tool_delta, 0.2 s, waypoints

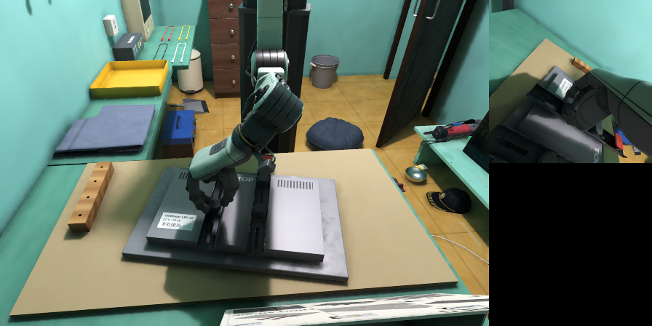R -70 491 475, -1 100 0, -99 -1 11, 17, tips 10 38 147, 32 74 149, 6 75 149, -13 50 69. Base. Camera 595, -1 62 78, 100 1 0

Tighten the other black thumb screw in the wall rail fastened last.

R500500500501499492501t501501500i500500500m500501500r500500500 B500500500
